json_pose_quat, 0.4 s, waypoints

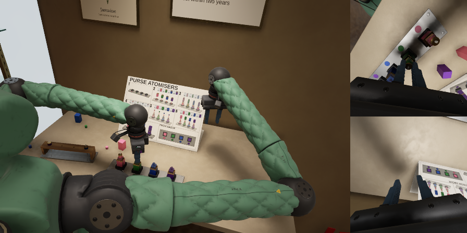R 529 -665 1032, 0 0 -100, 0 100 0, 40. L 424 -327 932, 0 0 -100, 100 9 0, 16. Base. Camera -342 -317 1638, 82 -17 -54, -16 -99 6
{"right": {"position": [0.529, -0.665, 1.032], "rotation": [0.001, 0.000, 1.000, 0.001], "gripper": 0.040}, "left": {"position": [0.424, -0.327, 0.932], "rotation": [0.002, -0.674, -0.739, 0.000], "gripper": 0.016}, "base": [0.000, 0.000, 0.000]}

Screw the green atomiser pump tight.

{"right": {"position": [0.529, -0.664, 1.032]}, "left": {"rotation": [0.000, -0.556, -0.831, 0.002], "gripper": 0.031}, "base": [0.000, -0.001, 0.000]}
